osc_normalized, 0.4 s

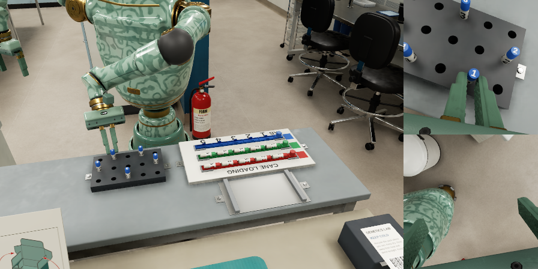R 320 -431 966, 0 0 -100, 0 -100 0, 110. L 515 162 894, 47 46 -75, 70 -72 0, 11. Base. Camera 1077 692 1457, -75 -32 -57, -39 92 0

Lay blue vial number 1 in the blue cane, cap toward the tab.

[0.000, 0.000, 0.000, 0.000, 0.000, 0.000, -1.00, 0.002, 0.005, 0.087, 0.000, 0.000, 0.000, 1.00, 0.000, 0.000, 0.000]
